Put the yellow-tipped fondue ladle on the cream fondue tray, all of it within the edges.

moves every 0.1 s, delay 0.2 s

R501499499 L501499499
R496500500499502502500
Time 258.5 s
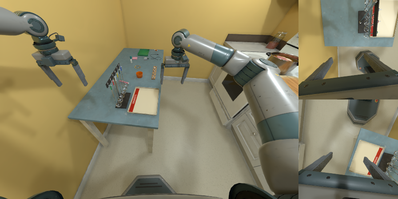C547 R539604385500600500400500496128e605552332 L397585355500600500600500504128e365498278

R488503502497505504500
R478506504494509507500
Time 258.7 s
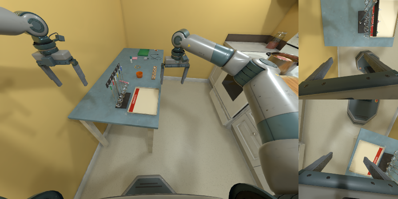C547 R539604385500600500400500496128e605552332 L397585355500600500600500504128e365498278

R470508506491511510500
R464509508490514512500
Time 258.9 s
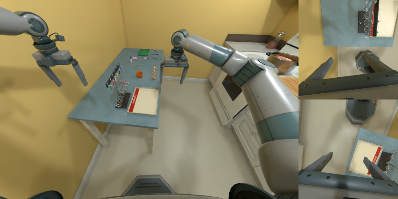C547 R537604386497600498400497500128e604553333 L397585355500600500600500504128e365498278

R461509508489515513500
R460509509489516514500
